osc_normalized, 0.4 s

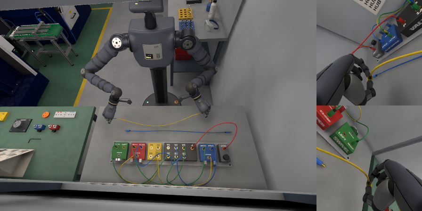R 489 -323 136, 6 -43 -90, 99 -11 12, 2, tips 17 34 106, 19 57 108, 7 46 62, -10 43 55, -22 42 50. L 448 357 138, 9 45 -89, -91 -32 -25, 2, tips 17 -34 106, 19 -57 109, 7 -46 62, -10 -43 55, -22 -42 50. Base. Camera 891 113 1053, -49 -8 -87, -4 100 -8

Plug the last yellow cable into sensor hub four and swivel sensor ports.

[0.124, 0.081, 0.289, 0.359, -0.089, -0.123, 1.00, 0.000, 0.000, 0.000, 0.000, 0.000, 0.000, 0.000, 0.000, 0.000, 0.000, 0.000, 0.000, 0.000, 0.000, 0.000, 0.085, -0.130, 0.289, -0.300, -0.226, 0.248, 1.00, 0.000, 0.000, 0.000, 0.000, 0.000, 0.000, 0.000, 0.000, 0.000, 0.000, 0.000, 0.000, 0.000, 0.000, 0.000, 0.000, 0.000, 0.000]
